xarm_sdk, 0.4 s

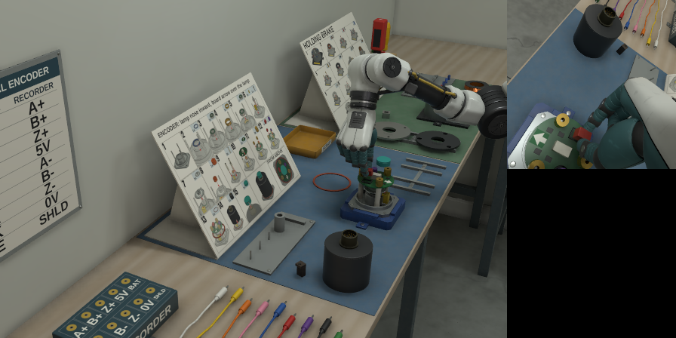R 499 -282 123, -20 -6 -98, 63 76 -17, 1, tips 15 34 124, 17 56 125, 6 45 63, -10 43 56, -22 42 51. Base. Camera 1015 934 797, -18 -87 -46, -98 20 0
arm.set_servo_cartesian([498.5, -281.6, 123.1, -169.9, -6.7, 139.2])
arm.set_gripper_position(12)
arm.move_thumb(15.3, 34.2, 123.7)
arm.move_index(16.6, 56.1, 125.2)
arm.move_middle(6.5, 45.0, 62.8)
arm.move_ring(-10.1, 43.3, 55.8)
arm.move_little(-22.0, 41.9, 51.1)
base.move(0.0, 0.0, 0.0)

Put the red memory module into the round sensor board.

arm.set_servo_cartesian([499.6, -281.3, 114.7, -169.4, -6.9, 136.7])
arm.set_gripper_position(0)
arm.move_thumb(16.5, 44.7, 120.7)
arm.move_index(18.3, 45.7, 121.2)
arm.move_middle(6.5, 45.0, 63.0)
arm.move_ring(-10.2, 43.6, 55.5)
arm.move_little(-21.6, 41.9, 51.2)
